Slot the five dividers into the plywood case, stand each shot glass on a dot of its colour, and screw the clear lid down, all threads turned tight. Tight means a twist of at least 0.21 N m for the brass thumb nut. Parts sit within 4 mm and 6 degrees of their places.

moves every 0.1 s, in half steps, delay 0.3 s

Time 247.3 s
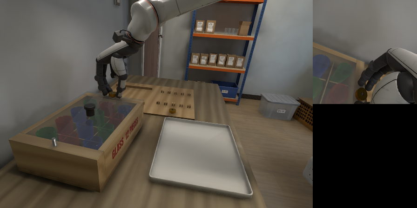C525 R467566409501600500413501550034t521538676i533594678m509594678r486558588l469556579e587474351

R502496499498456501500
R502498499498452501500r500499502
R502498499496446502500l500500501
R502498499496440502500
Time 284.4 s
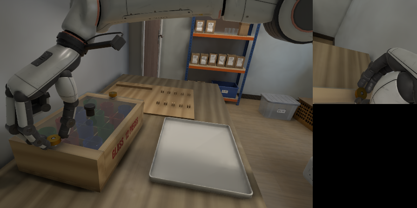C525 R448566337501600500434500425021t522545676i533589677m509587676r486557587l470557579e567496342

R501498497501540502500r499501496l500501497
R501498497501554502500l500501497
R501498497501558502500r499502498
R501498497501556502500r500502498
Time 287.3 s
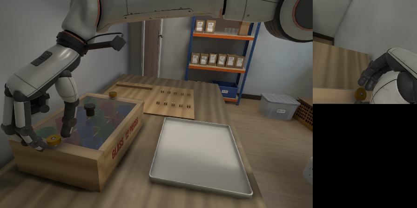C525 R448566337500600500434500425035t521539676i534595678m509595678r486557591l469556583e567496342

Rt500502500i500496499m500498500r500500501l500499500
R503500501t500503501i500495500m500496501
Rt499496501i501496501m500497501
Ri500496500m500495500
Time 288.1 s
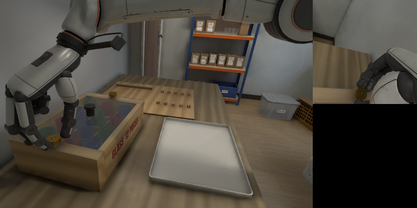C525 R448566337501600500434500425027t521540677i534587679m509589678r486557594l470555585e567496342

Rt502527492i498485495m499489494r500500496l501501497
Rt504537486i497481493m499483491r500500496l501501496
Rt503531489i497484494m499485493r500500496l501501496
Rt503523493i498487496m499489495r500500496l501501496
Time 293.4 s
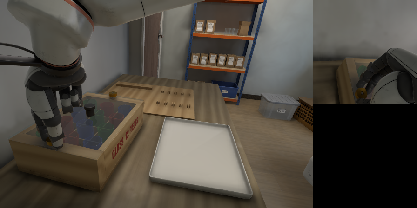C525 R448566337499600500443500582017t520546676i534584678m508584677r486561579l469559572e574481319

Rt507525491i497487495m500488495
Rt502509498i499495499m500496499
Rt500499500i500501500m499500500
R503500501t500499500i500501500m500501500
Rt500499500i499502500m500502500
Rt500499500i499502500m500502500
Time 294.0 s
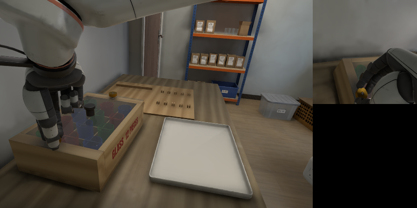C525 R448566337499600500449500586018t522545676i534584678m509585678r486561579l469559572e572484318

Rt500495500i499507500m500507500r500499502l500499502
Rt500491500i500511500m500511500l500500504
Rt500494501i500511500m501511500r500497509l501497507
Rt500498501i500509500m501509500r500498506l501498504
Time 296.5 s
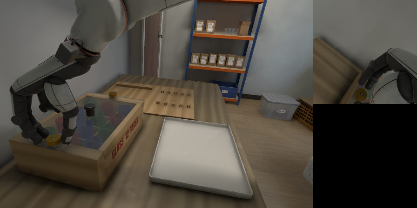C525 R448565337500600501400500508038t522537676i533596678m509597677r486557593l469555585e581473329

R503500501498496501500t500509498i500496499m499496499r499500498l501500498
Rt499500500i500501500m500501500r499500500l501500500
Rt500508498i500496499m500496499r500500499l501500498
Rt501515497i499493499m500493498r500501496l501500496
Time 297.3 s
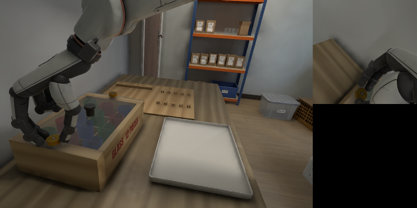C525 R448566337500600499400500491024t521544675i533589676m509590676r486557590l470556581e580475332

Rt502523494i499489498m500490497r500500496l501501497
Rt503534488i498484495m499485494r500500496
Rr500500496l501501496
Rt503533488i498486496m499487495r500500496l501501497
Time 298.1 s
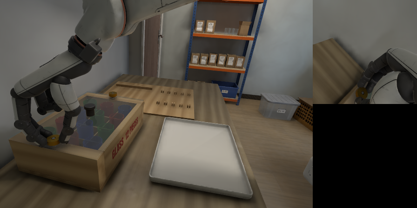C525 R449566337500600499400500493019t522546675i533587677m508587676r486557587l470557578e580475332

R499498503502526499500t507532488i498488496r499501497l500501497
hold
Rt509532488r499502498l500501498
hold
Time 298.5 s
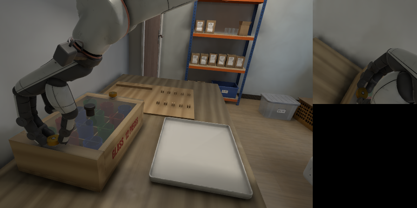C525 R449566337500600499401500516018t518547675i533586677m508587676r486558583l470558575e582473329

R499498503501502502500
R501498502501514502500t510532488r500502499
R503498501500528500500
R501498502500526500500
Rt511531488i497488495m500486494
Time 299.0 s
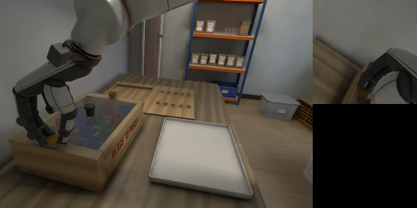C525 R449566337500600499402500520017t517547675i534585677m508587676r486560580l469559573e582473328

hold
hold
Rt508519494i498493498m500491497
Rt501503499i500499500m500498499
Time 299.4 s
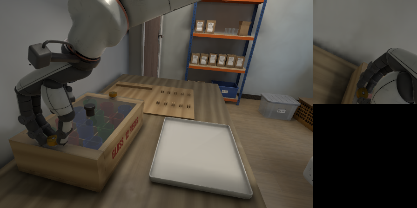C525 R449566336499600499406500534017t517548675i534585677m508587676r486561580l469559572e582473326

Rt500499500i500501500m500501500
Rt500499500i500502500m500501500
Rt501499500i500502500m500502500
Rt501499500i500502500m500503500
Rt502493500i500507500m500506500r500498503l501498503
R503498501t503491501i499509501m500505501r500496505l501497504
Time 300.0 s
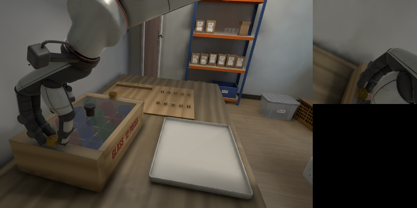C525 R449566337500600499406500535022t517545675i534587677m508589677r486561580l469559572e581473326

Rt503493501m501504501r500496506l501497508
Rt502498501i499502501r500499508
Rt502500500r500500506l500499505
Rt502500500r500501505
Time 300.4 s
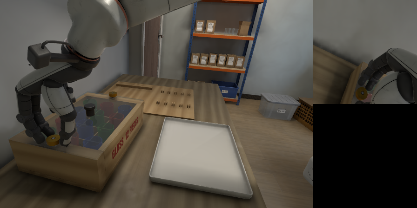C525 R449566337500600499406500535033t519539676i534594677m508594677r486559583l469557575e581473326

Rr500500503l501500503
Rr500500503
hold
Rt500503500i500496500m500496500l500500501
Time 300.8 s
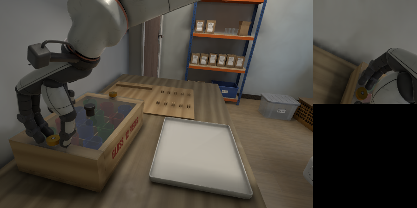C525 R449566337500600499406500535038t521537676i533596678m509596677r486558591l469555582e581473326

Rt500504500
Ri500496500
Rt500501500i500499500m500499500
Rt500509498i500495499m500496499r500500498l501500498
Rt501519495i499491497m500491497r500500496l501501496
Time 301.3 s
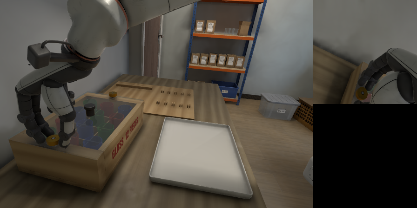C525 R449566337500600499406500535032t522539676i533593678m509593677r486557594l470555584e581473326

Rt502522494i499489497m499490496r500500496
Rt501512496i499493498m500495498r500500496l501501496
Rt502516495i499491498m500493498r500500496l501501496
Rt503527491i498486496m500488496r500500496
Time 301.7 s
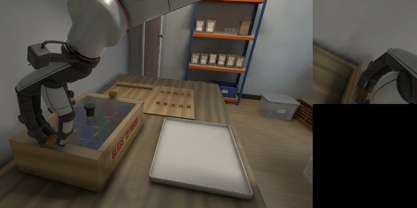C525 R449566337500600499406500535020t522546675i533589677m509588676r486557591l470556582e581473326

R501496502500506500500t503529489i498485495m499487495r500501496l500501497
R501496502500522500500t503531488i497484494m499486494r500501496l500501497
R500496500502534499500t504534487i497482494m499485494r499501496l500501497
R503496501502538499500r499501496l500501497
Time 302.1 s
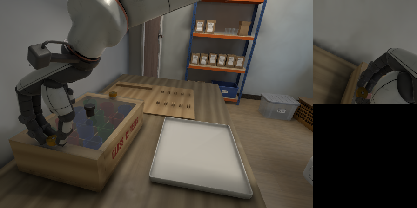C525 R449566337500600499407500536019t522547675i534587677m509586676r486557586l470557577e582473326

R503496501500534500500m499484493
Rt509534487r500502498l500501498
R502498504502506499500
Rt512534486r500502499
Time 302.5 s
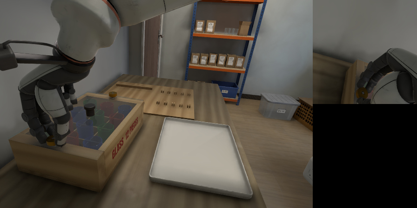C525 R449566336500600499416500554018t518547675i534586677m509587677r486558582l470559574e580474323

hold
R503498503500506500500
R503498501500522500500
R503498501500528500500t513534487
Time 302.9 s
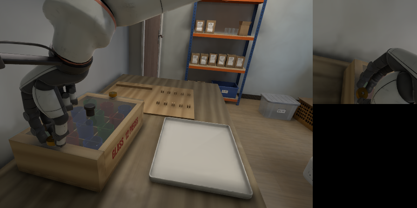C525 R449566336499600500421500561018t517547675i535586677m508587677r486560580l469560572e579475322

R503498501500518500500
Rt515534486i496483494
hold
hold
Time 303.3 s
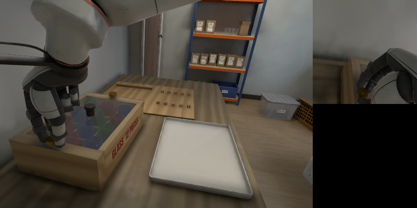C525 R449566336499600499428500570017t516548675i535586677m508587677r486561580l469560572e578477321

Rt509522493i497490496m500489495
Rt501504499i499498499m500498499
Rt500499500i500501500m500501500
Rt500499500i500501500m500501500
R503498501t500499500i500502500m500502500
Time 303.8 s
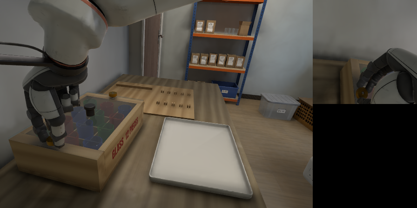C525 R449566336499600500430500571018t517547675i535586677m508587677r486561580l469560572e577477321

Rt500498500i500502500m500502500
Rt502492500i500507500m500507500r500499502l501498503
Rt504491501m500505501r500499505l500498505
Rt504494501i499505500m500504500r500496507l501497508
Rr500498509l501498507
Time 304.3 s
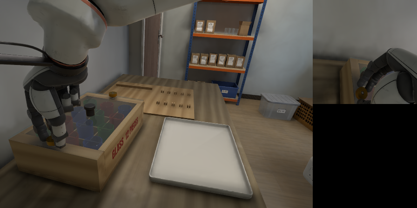C525 R449566337499600500430500572023t516545675i535589677m508590677r486561580l469560572e577478321

Rt502500500m500501500r500500505l500500504
Rr500501505l500500502
Ri500500501r500500503l500500503
Rl501499503
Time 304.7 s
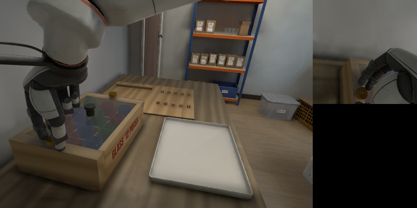C525 R449566336499600500430500572038t520536676i534595677m508595678r486558586l469556579e577478321

Rr500499502
R503488501t500500501
R503464501
R508440499
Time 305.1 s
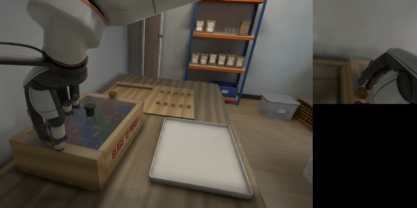C525 R449566336499600500430500572038t521537676i534596678m509596678r486558593l469556584e577478321

R523424499
R544422497499500498500
R568426496
R582436495
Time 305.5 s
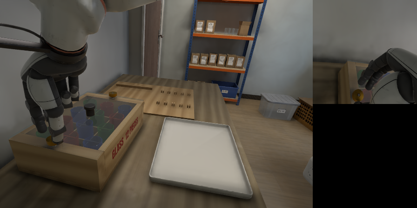C525 R449561336499600500430500572038t521537677i534596678m509596678r486557594l470555584e579476321

R587442495
R581450497
R562462499
R540476499
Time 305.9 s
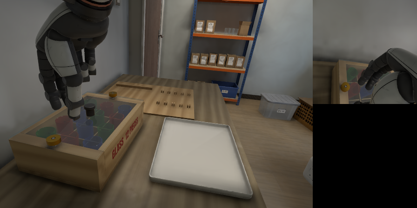C525 R462544335499600499431500572038t521537677i534596678m509596678r486557594l470555584e592464321

R520490501
hold
hold
hold
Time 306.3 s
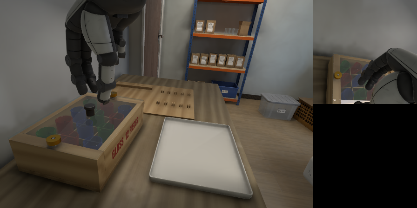C525 R475535334499600499430499572038t521537677i534596678m509596678r486557594l470555584e606456321

hold
hold
hold
hold
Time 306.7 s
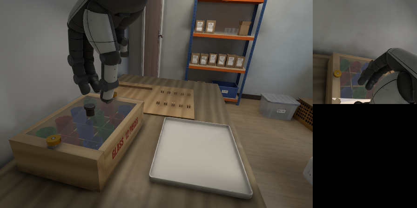C525 R476535335500600499430500572038t521537677i534596678m509596678r486557594l470555584e606456321

hold
hold
hold
hold
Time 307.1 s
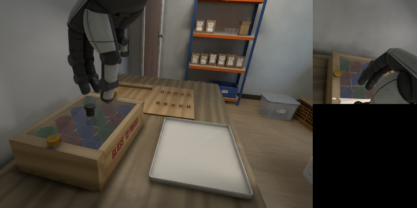C525 R476535335500600499430500572038t521537677i534596678m509596678r486557594l470555584e606456321

hold
hold
hold
hold
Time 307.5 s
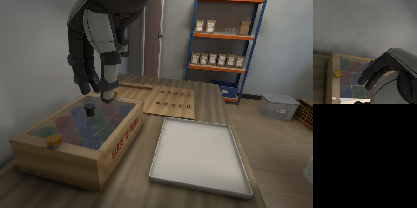C525 R476535335500600499431500572038t521537677i534596678m509596678r486557594l470555584e606456321

done
